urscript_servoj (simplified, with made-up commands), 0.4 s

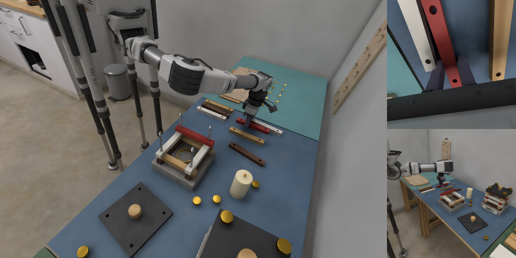R joints 8 92 -106 94 -88 74 67, 664 329 17, 0 1 -100, 31 -95 -1, 27. Torso joints 652. Base. Camera 985 -347 613, -52 51 -69, 66 75 6
servoj([0.1373, 1.6105, -1.8430, 1.6346, -1.5435, 1.2893, 1.1750])
rq_move(193)
set_torso([0.652])
set_base([0.000, 0.000, 0.0000])

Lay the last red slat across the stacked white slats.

servoj([0.1090, 1.5999, -1.8377, 1.5395, -1.5283, 1.2970, 1.1080])
